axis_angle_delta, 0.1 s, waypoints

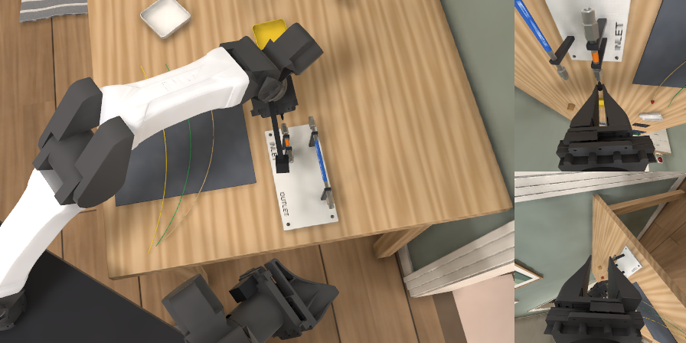R 310 -122 171, 86 -26 -43, -32 38 -87, 30. L 582 94 67, 44 12 -89, -62 76 -21, 8. Camera 201 -80 912, 29 17 -94, 49 -87 -1

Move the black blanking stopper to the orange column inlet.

right position: 0.0 0.0 0.0; rotation: -0.87 -0.41 0.28 0.4; gripper: 3.0
left position: -0.4 -0.3 0.1; rotation: -0.66 -0.66 0.36 0.4; gripper: 0.3
